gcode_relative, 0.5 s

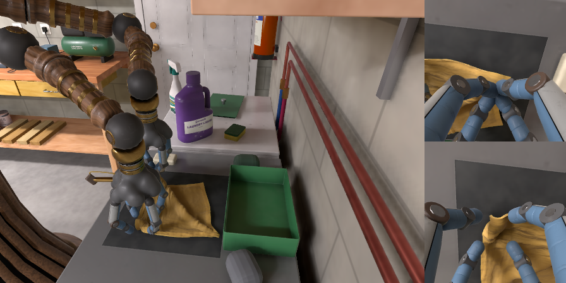R 690 -3 37, 0 0 -100, 52 85 0, 58, tips 0 -39 179, 39 0 179, 0 39 179, -38 0 179. L 653 167 81, 0 0 -100, -85 52 0, 4, tips 0 13 175, 7 2 171, 0 -10 173, -10 -1 173. Base. Camera 1006 -459 610, -21 82 -52, 97 25 0

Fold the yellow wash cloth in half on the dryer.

T1 G91 G1 X17.5 Y-5.8 Z45.5 A0.4 B-1.7 C2.0 S60.5
T2 G91 G1 X1.1 Y0.4 Z26.3 A0.0 B0.0 C0.0 S0.0
